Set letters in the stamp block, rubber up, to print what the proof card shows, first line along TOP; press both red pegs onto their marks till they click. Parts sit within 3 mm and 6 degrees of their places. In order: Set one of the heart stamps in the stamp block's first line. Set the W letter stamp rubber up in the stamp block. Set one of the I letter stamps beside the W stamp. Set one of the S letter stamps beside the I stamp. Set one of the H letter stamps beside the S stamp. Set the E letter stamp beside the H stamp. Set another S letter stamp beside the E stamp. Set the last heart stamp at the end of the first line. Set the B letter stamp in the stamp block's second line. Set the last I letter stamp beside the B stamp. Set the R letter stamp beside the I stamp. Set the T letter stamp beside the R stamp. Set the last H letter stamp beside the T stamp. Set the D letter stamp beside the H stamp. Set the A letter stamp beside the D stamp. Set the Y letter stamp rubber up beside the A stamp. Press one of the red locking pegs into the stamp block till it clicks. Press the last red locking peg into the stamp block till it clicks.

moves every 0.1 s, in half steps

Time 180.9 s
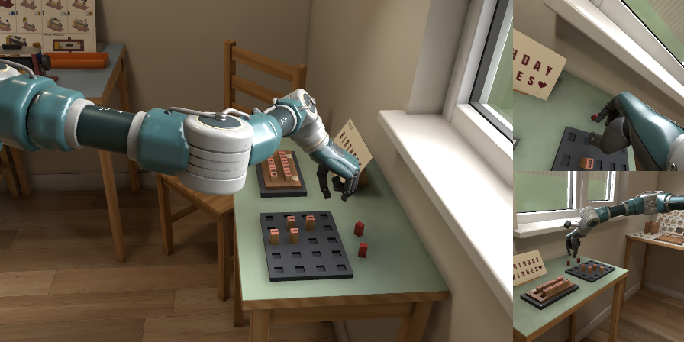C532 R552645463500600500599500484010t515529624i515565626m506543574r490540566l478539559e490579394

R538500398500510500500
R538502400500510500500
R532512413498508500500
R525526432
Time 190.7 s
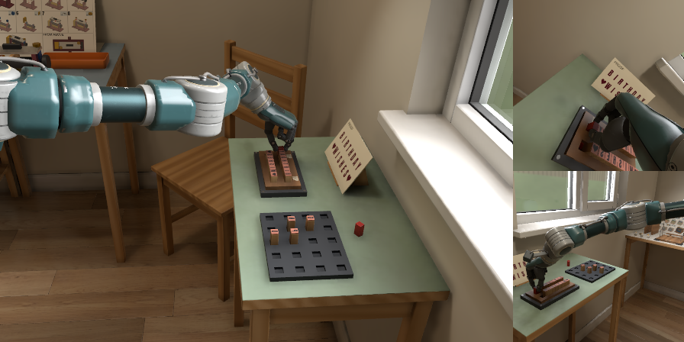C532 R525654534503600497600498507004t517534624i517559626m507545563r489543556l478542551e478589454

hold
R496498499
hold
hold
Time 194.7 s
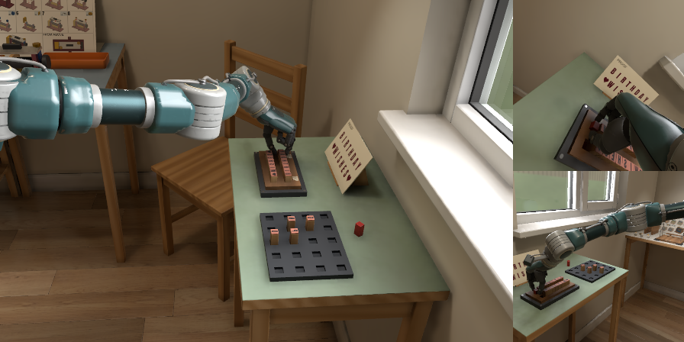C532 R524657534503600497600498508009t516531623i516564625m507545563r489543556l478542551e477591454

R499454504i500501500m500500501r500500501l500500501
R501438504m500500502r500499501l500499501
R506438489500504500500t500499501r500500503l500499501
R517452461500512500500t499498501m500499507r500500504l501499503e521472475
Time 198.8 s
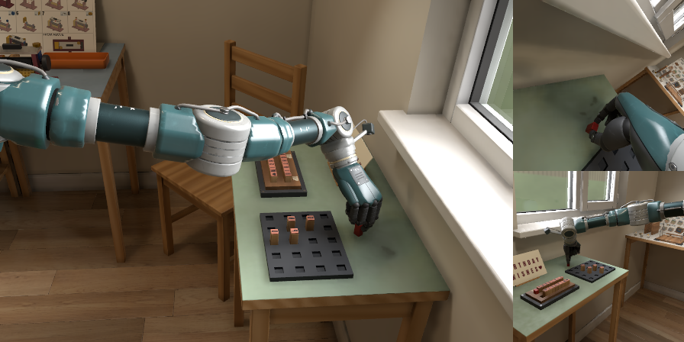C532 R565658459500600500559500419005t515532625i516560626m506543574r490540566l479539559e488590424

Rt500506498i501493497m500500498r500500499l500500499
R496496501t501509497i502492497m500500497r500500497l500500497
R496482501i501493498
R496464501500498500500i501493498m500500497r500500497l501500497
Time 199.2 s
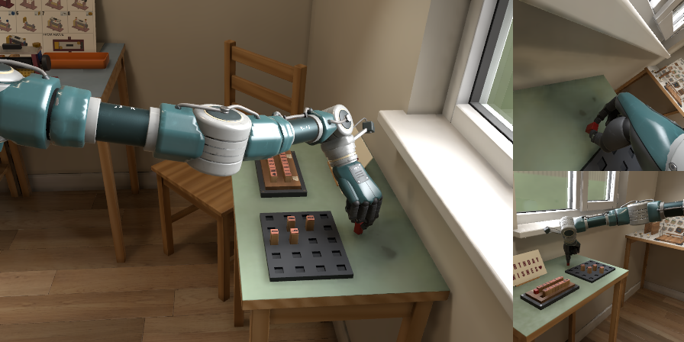C532 R565656459500600500559500419004t515533624i516560625m506544572r490540563l479540557e489590424

R493440505500494500500i501492498m500500497r500500497l501501498
R486428516500490500500m500500497l501501498
R470434543500484500500m500500497r500500497l500500498e507470495
R455456565500478500500e503480504
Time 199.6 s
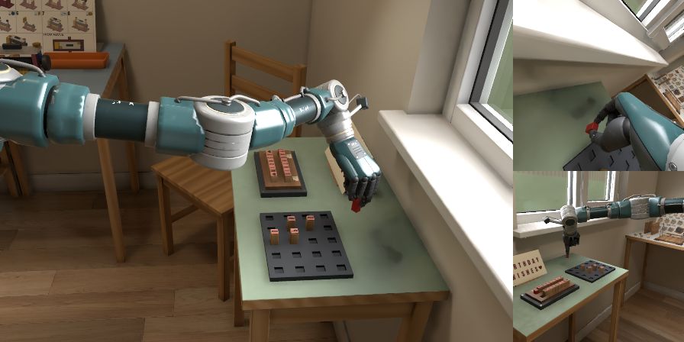C532 R561644464500600500566500425004t515533624i516559626m506544568r490540560l479540554e490584420

R444478585500472500500i501492497m500500497r500501497l500500498e500488516
R440492591500468500500
R439496596500464500500m500500497l500501498
R439498594500462500500m500500497r499501498
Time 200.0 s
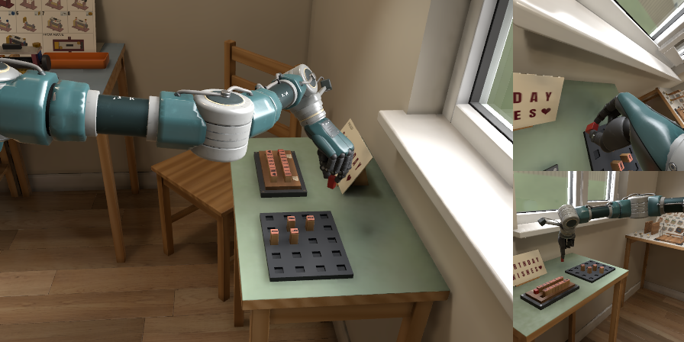C532 R549642483500600500581500442004t515533624i516559625m506544565r490541557l479541552e490583424

R438498592500462500500
R440500591500462500500m500501498r500501499l500501499
R440500591502462502500e491502538
R440498589502460502500e494496539
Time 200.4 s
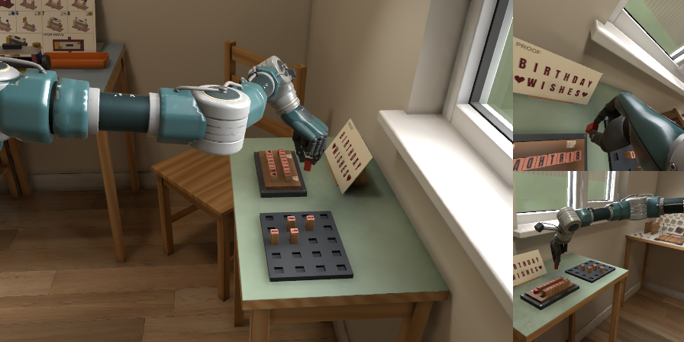C532 R538642502500600500594500466004t515533624i516559625m506545563r490542556l478542551e489584430

R440496591500462500500
R439498594500462500500
R439498596502464500500
R439500594502466500500
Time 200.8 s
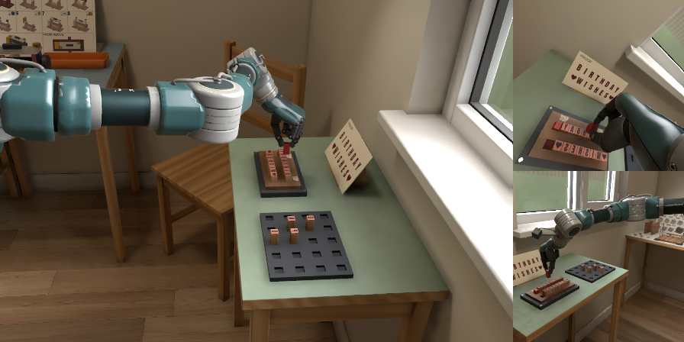C532 R526642521500600500600500492004t515533624i516559625m506545562r490542556l478542551e486584440

R442502587500472500500e474504558
R448508576500476500500e473504554
R461522552502484500500e480510541
R474536528502490500500e485520524
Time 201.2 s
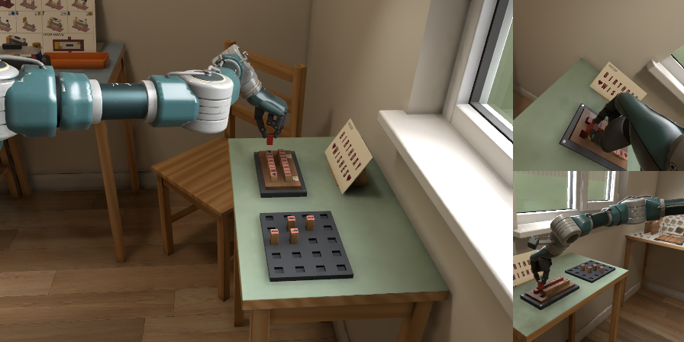C532 R517646534500600500600500506004t515533624i516559625m506545562r490542556l478542551e481585450

R487536506e493516507
R493528497e496514501
R495514495
R496506499
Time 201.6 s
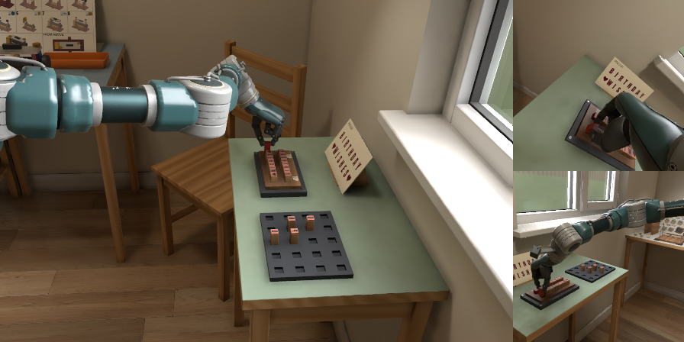C532 R516651534500600501600500508004t515533624i516559625m506545562r490542556l478542551e480588450

hold
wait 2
R497498496500500498500t502512497i502488496m500500501r499501500
R497500492t502515496i502485495
R499502490499502496500t502515495
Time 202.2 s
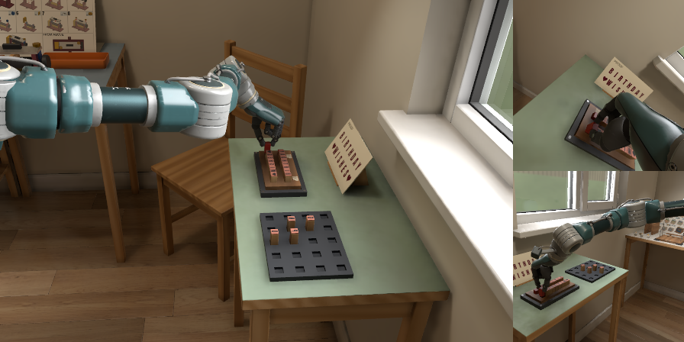C532 R516651534501600500600499507003t516534624i516559625m506545563r490543556l478542551e480588450

R499506492
R497508496m500500499
R498508498
R498508500
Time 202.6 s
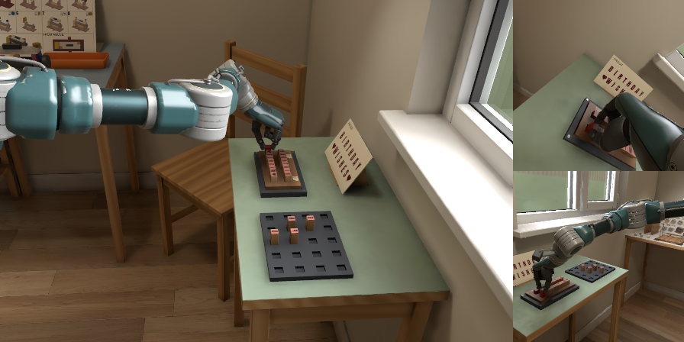C532 R516653533502600500600498507003t516534624i516559625m506545562r490543556l478542551e480589449

R498508500
R496508501
R496508499
R496508499
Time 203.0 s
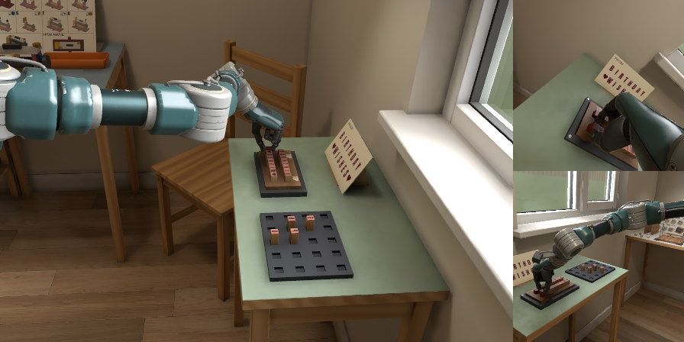C532 R516654533502600500600498507003t516534624i516560626m506545562r490543556l478542551e480590450

hold
R498498500
hold
hold
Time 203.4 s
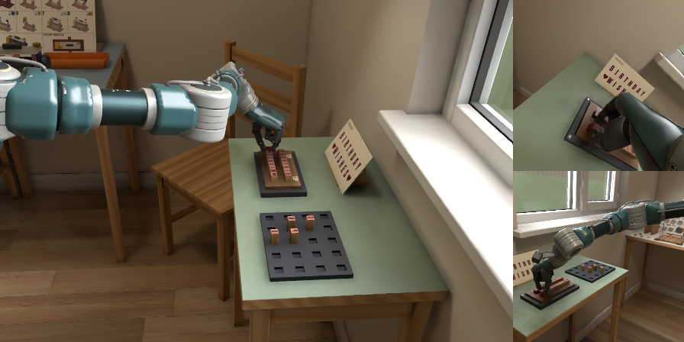C532 R517654533502600500600498507003t516534624i516559626m506545562r490543556l478542551e480590450

hold
R496500499
Rt501514496i503484494
hold
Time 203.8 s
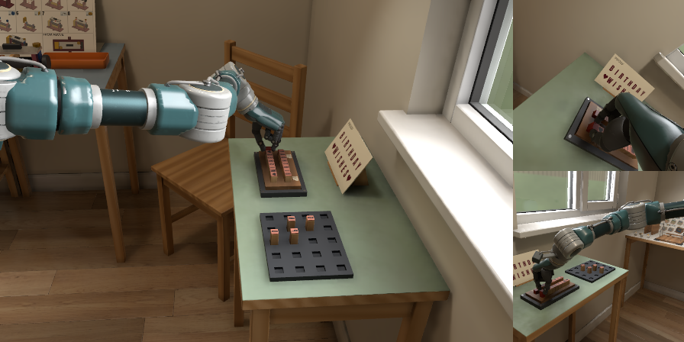C532 R516654533502600500600498507003t516534624i516559625m506545562r490543556l478542551e480590450

R496506499
R494512499
R494516499498500500500
R496518501
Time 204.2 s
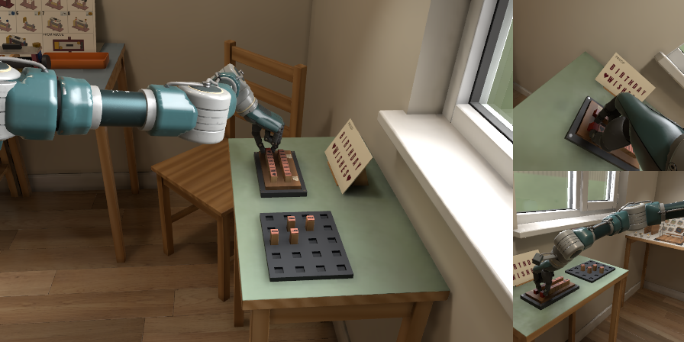C532 R516655533502600500600498507003t515534624i516559625m506545562r490543556l478542551e480590450

R496518501
R494520499
R496520499
hold
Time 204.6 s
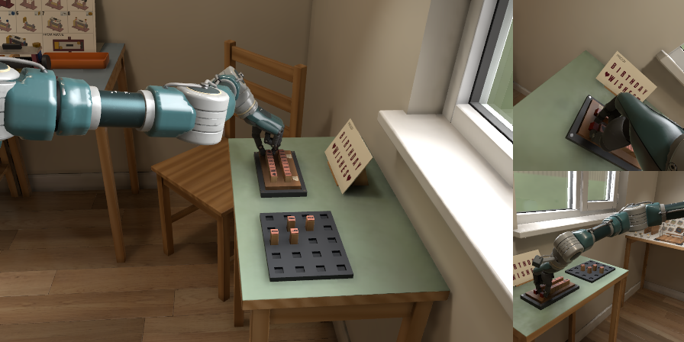C532 R516657533502600500600498506003t515534624i516559625m506545562r490543556l478542551e479591450

R494508501
R494502499
R494500499
hold
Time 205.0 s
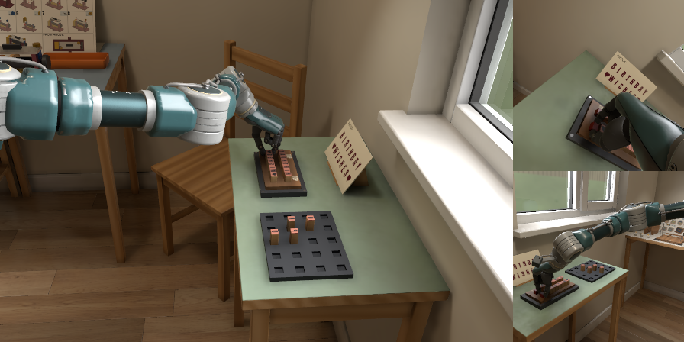C532 R516657533502600500600498507003t515534624i516559625m506545562r490543556l478542551e479591450

hold
R496498499
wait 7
Rt502510497i501489496
Rt500503499i500497499
Rt500499500i500501500
R498498498t500498500i500501500
Rt500498500i500501500
Rt500497500i500502500
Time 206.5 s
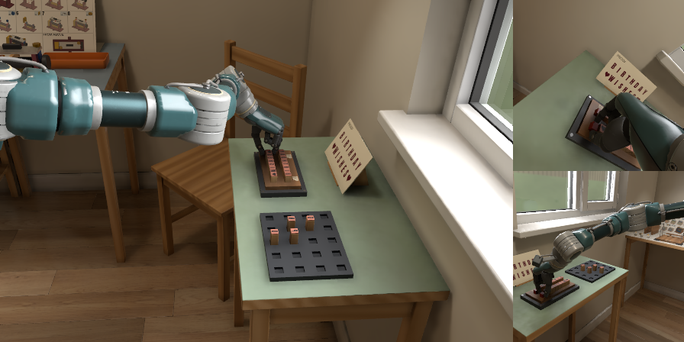C532 R516657533501600499600499507007t515532624i516562626m506545562r490543556l478542551e479591450

R498498500t500497500i500503500
Ri500502500
Rm500499505r500499502l500498504
Ri499501500
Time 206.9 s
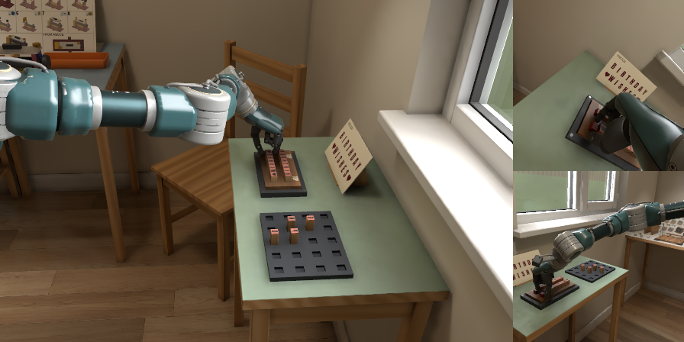C532 R516657533501600499600499507010t515529624i516564626m506544565r490542557l478541553e479591450

R498494500m500499505
R496482503r500500502
R495464505l501500501
R495434507m500500502r500500503l501500502
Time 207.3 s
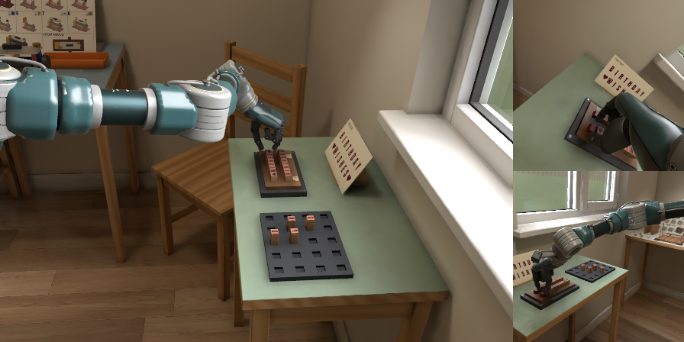C532 R516652533502600500600499507010t515529624i515565626m506543568r490542560l478540555e480590450

R492414501m500501503r500501503l501499503
R489410477m500501504r500501503
R480426446m500500502r500500502l501499502e531466447
R474446417m500500502r500500502l500500502e537472418
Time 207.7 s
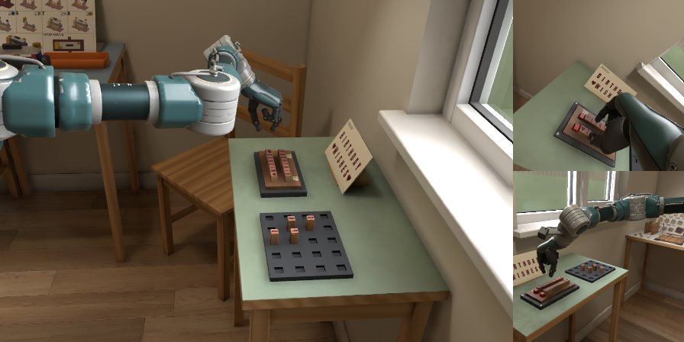C532 R513635527502600500600498507011t515529624i515565626m506544572r490542563l479539558e484583444

R469464397m500500502r500499501e535480404
R466478388m500500502r500499501e529490393
R466482390m500500502r500499501e521494394
R467484396l501500500e514492401
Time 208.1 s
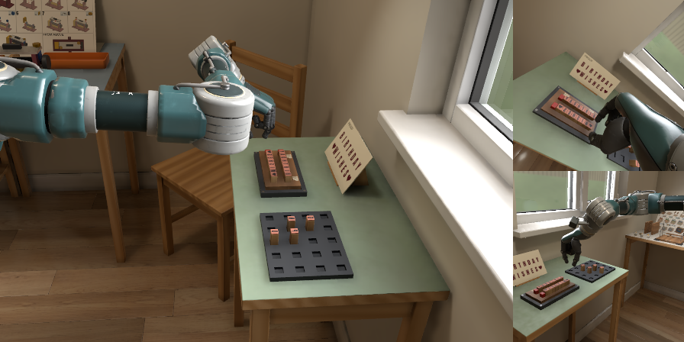C532 R507631505502600500600498507010t515529624i515565626m506543574r490541565l478539559e490580423

R471486409r500499501
R478488430
R485492454r500499501
R491498479
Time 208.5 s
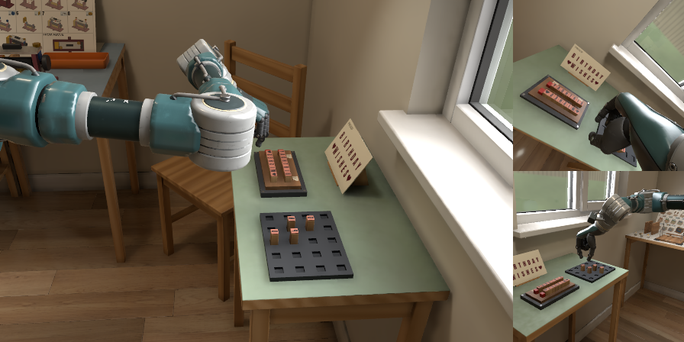C532 R504628492502600500600498507010t515529624i515565626m506544574r490540566l479539559e492578410

R495500495
hold
hold
hold
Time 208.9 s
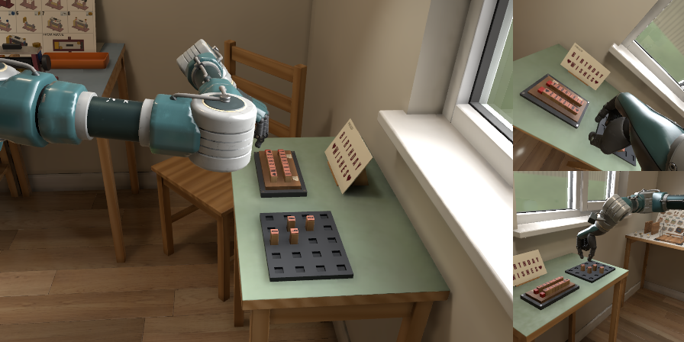C532 R504629492502600499600499507010t515529624i515565626m506544574r490540566l479539559e492578409

hold
hold
hold
hold
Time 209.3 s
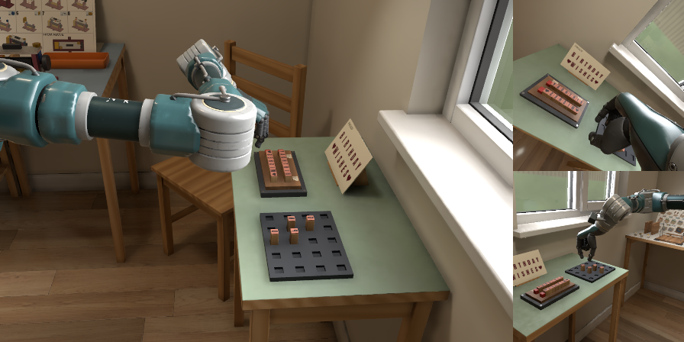C532 R504629492501600499600499507010t515529624i515565626m506544574r490540566l479539559e492578409

hold
hold
hold
hold
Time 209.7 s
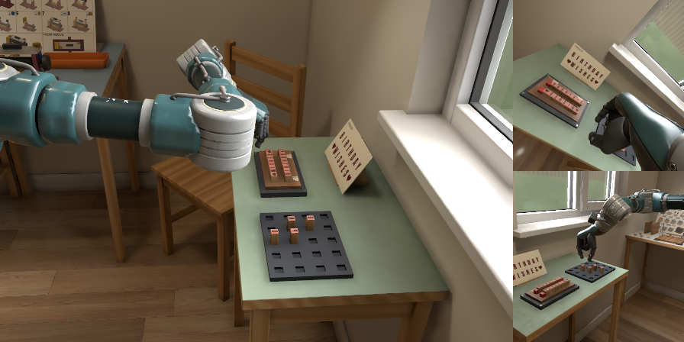C532 R504629492501600499600499507010t515529624i515565626m506544574r490540566l479539559e492578409

done
